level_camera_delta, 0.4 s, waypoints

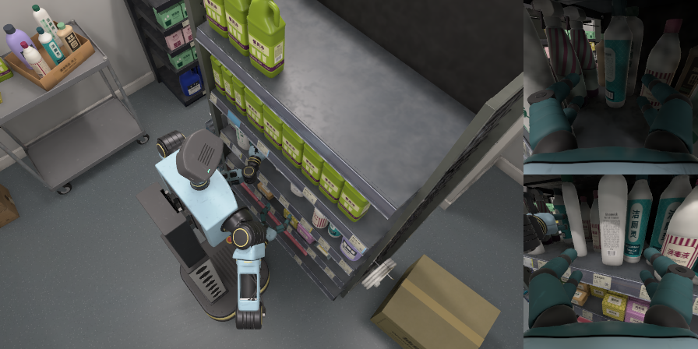R 26 1549 648, 51 0 86, 86 0 -51, 89, tips 18 -53 131, 19 52 131, -19 53 131, -19 -52 131. L -33 1519 1032, 31 0 95, 95 1 -31, 82, tips 19 49 131, 19 -49 131, -19 -49 131, -19 49 131. Base. Camera 1655, -3 88 48, 100 3 0

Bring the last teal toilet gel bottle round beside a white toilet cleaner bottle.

R500500500500500500500t500500500i500500500m500500500r500500500 L520500531500506500500m500500500r500500500
